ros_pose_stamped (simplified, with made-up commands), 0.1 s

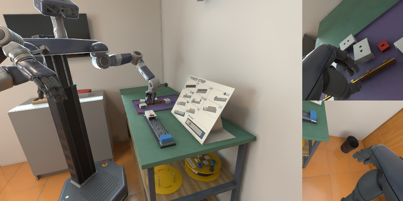R 322 -260 313, 0 0 -100, 98 17 0, 96, tips 15 -12 123, 21 106 124, 4 106 125, -13 107 122, -28 104 102. L 295 500 39, -11 11 -99, 71 -69 -15, 16, tips 15 -31 124, 24 -62 125, 7 -62 125, -10 -41 66, -22 -39 59. Base. Camera 911 -516 454, -50 80 -33, 86 51 -6
right_pose: {position: {x: 0.3216, y: -0.2598, z: 0.3126}, orientation: {x: -0.643, y: -0.766, z: -0.001, w: 0.000}}
right_gripper: {position: 0.0960}
right_thumb: {thumb_x: 0.0150, thumb_y: -0.0121, thumb_z: 0.1231}
right_index: {index_x: 0.0211, index_y: 0.1057, index_z: 0.1242}
right_middle: {middle_x: 0.0040, middle_y: 0.1063, middle_z: 0.1253}
right_ring: {ring_x: -0.0125, ring_y: 0.1067, ring_z: 0.1216}
right_little: {little_x: -0.0281, little_y: 0.1044, little_z: 0.1022}
left_pose: {position: {x: 0.2952, y: 0.4995, z: 0.0387}, orientation: {x: -0.918, y: -0.390, z: 0.028, w: 0.070}}
left_gripper: {position: 0.0161}
left_thumb: {thumb_x: 0.0151, thumb_y: -0.0308, thumb_z: 0.1245}
left_index: {index_x: 0.0235, index_y: -0.0620, index_z: 0.1253}
left_middle: {middle_x: 0.0066, middle_y: -0.0619, middle_z: 0.1255}
left_ring: {ring_x: -0.0098, ring_y: -0.0405, ring_z: 0.0658}
left_little: {little_x: -0.0216, little_y: -0.0392, little_z: 0.0594}
base: {forward: 0.0000, left: 0.0000, turn_left: 0.000}

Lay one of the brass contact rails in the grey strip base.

right_pose: {position: {x: 0.3214, y: -0.2599, z: 0.3128}, orientation: {x: -0.643, y: -0.766, z: -0.001, w: 0.000}}
right_thumb: {thumb_x: 0.0149, thumb_y: -0.0120, thumb_z: 0.1231}
left_pose: {position: {x: 0.2951, y: 0.4989, z: 0.0261}, orientation: {x: -0.918, y: -0.389, z: 0.027, w: 0.070}}
left_gripper: {position: 0.0156}
left_thumb: {thumb_x: 0.0151, thumb_y: -0.0314, thumb_z: 0.1239}
left_index: {index_x: 0.0235, index_y: -0.0619, index_z: 0.1256}
left_middle: {middle_x: 0.0066, middle_y: -0.0613, middle_z: 0.1250}
left_ring: {ring_x: -0.0099, ring_y: -0.0405, ring_z: 0.0656}
left_little: {little_x: -0.0214, little_y: -0.0392, little_z: 0.0591}
